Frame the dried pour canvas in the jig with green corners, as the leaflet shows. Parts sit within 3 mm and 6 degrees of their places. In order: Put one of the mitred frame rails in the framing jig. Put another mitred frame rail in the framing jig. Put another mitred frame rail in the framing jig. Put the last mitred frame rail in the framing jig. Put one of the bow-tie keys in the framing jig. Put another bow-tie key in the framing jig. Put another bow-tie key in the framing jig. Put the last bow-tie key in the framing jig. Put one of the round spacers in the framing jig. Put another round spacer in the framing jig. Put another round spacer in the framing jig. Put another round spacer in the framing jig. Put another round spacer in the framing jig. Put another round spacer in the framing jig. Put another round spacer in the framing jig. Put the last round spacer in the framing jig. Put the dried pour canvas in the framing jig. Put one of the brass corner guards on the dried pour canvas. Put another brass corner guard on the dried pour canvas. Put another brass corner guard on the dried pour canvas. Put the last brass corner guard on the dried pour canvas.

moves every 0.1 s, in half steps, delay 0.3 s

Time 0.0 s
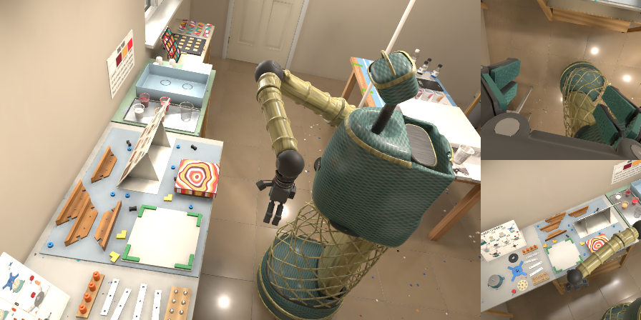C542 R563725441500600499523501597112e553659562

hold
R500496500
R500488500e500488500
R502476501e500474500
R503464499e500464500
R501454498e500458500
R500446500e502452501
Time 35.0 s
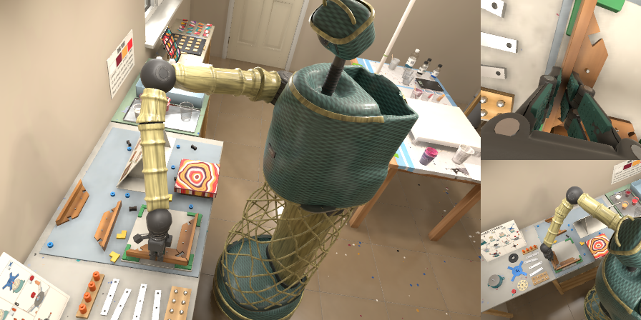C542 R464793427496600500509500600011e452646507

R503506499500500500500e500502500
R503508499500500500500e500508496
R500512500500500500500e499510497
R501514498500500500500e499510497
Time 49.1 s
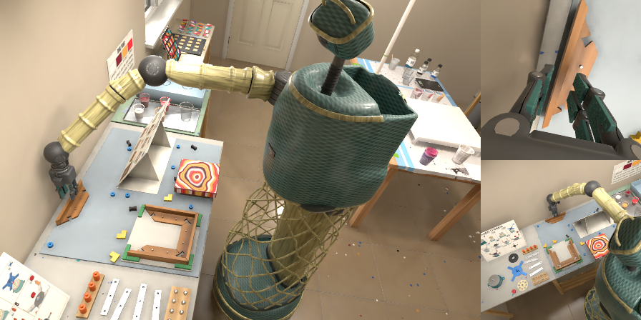C542 R359792490501600500600499491033e441666548

hold
hold
hold
hold
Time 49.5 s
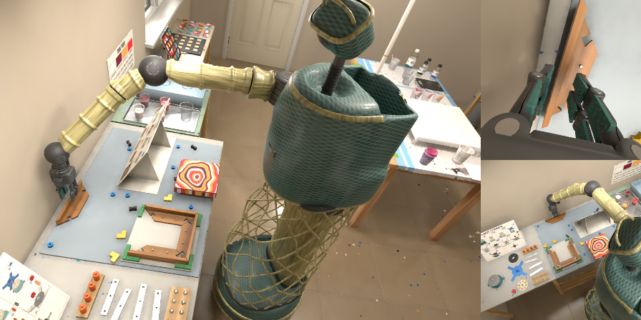C542 R360792490500600500600500491033e441665548

R501500498e498516518
Re498526529
Re497528531
R500498500
Re499532528
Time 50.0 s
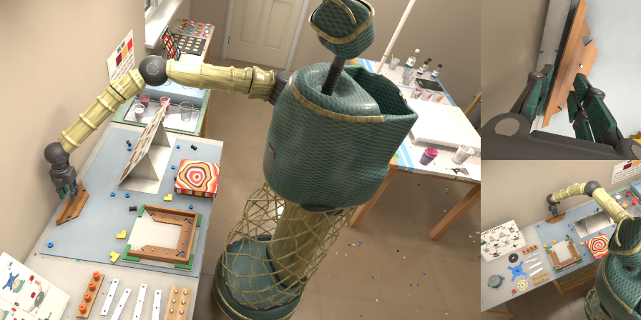C542 R360792490500600500600500491033e441667550

Re501532532
hold
hold
hold
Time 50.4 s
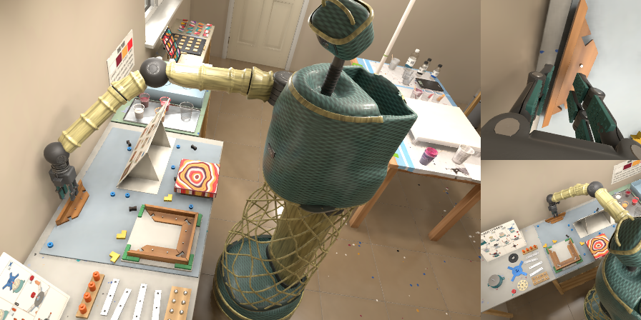C542 R360792490500600500600500491033e440672556

R500500500
R500500500
R501504498
R500522496502498501500
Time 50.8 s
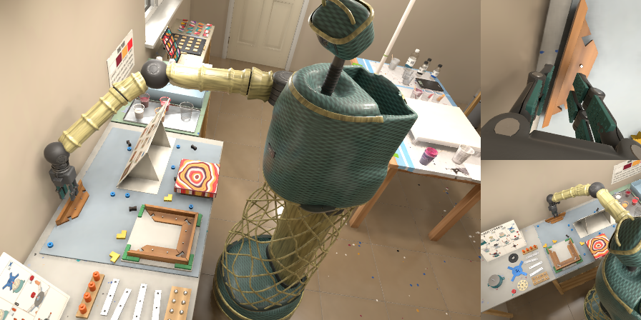C542 R360792490500600500600500491033e441674557

R500536496
R499540497
R499532497
hold
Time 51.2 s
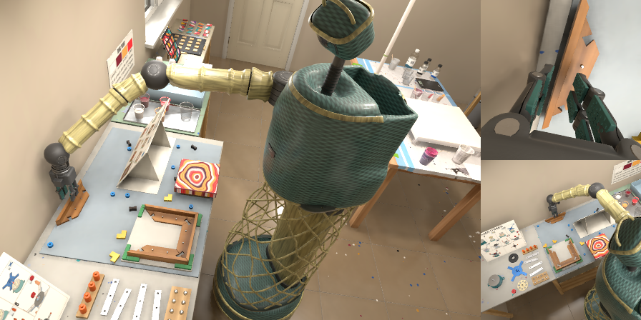C542 R360794490500600500600500492033e441676556

R502502501
hold
R501500498500500500467
hold
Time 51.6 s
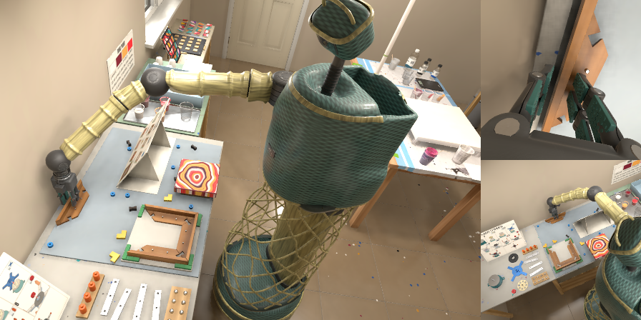C542 R360801489500600501600500492033e441681554

hold
hold
hold
hold
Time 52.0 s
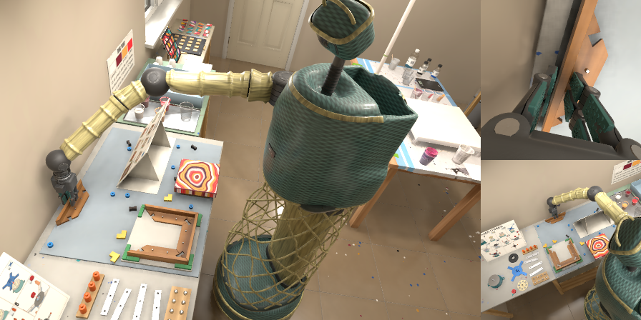C542 R360801489500600501600500492023e441681554

R502476501
R504458498
R517458492
R538476481
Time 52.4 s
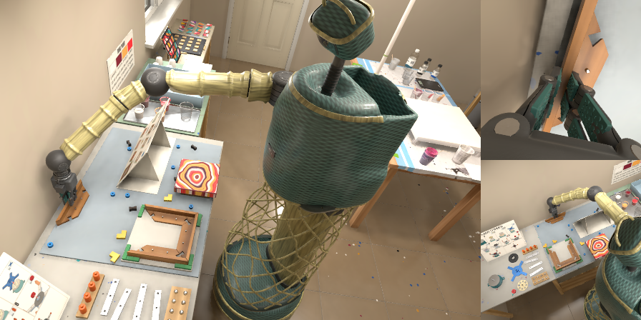C542 R360800489500600501600500492011e441681554

R561486468
R584492456
R599492449
R605492446
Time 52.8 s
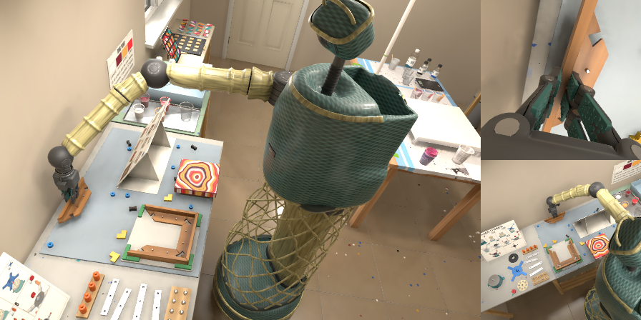C542 R364793487499600500600501492011e441674557

R610494446
R608494450
R612494455
R613492460500500500500
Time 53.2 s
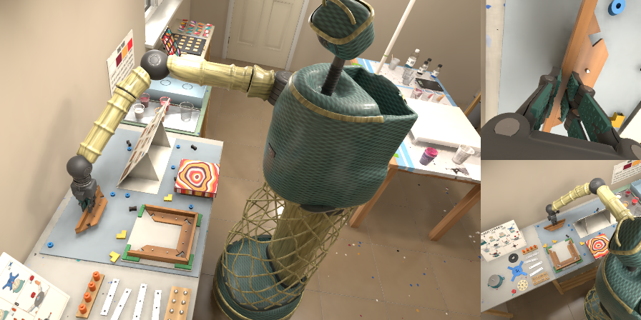C542 R384792476499600500600501492011e441665558

R615492464
R615494471
R602494477
R583498484
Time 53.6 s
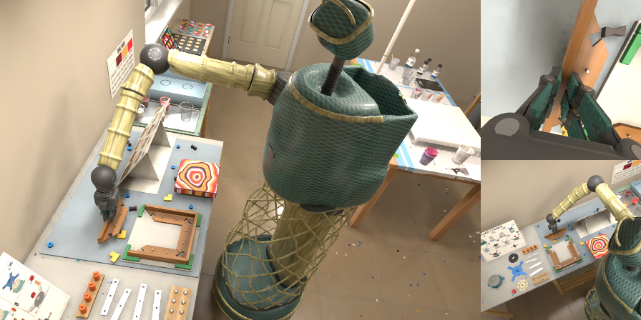C542 R411791465498600500600502492011e441656554

R555506492
R529516495
R512512496
hold
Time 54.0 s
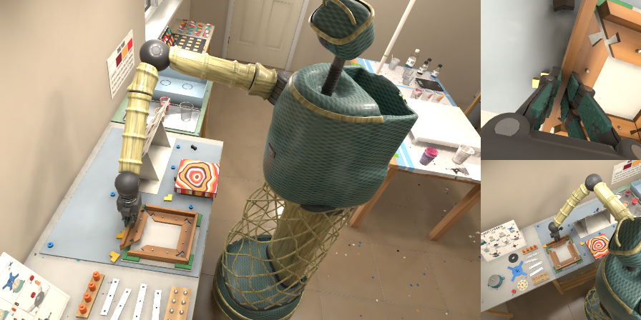C542 R432790461499600500600501492011e442650548

hold
R500498500
hold
R506504499
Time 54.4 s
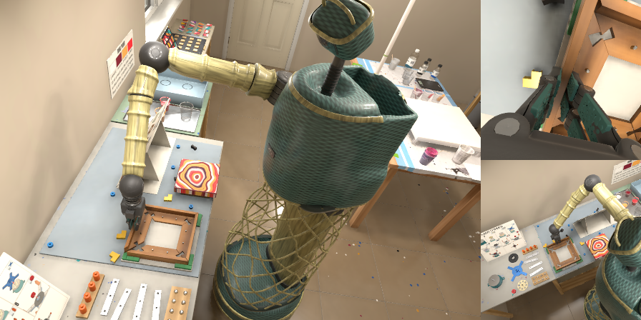C542 R435792460499600500600501492011e442650547

R510506499
R513508499
R511508498
R507512500
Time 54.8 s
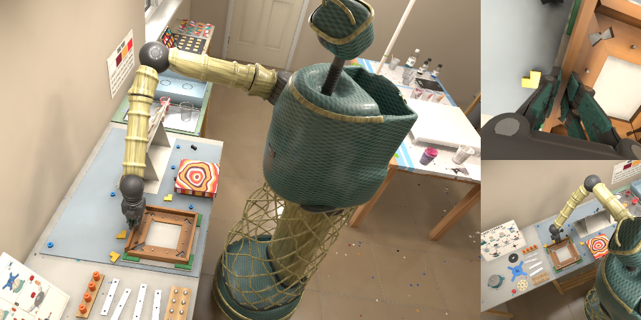C542 R435793460499600500600501492011e442651547

R503516499500502500500
R500516500
R497512501
hold
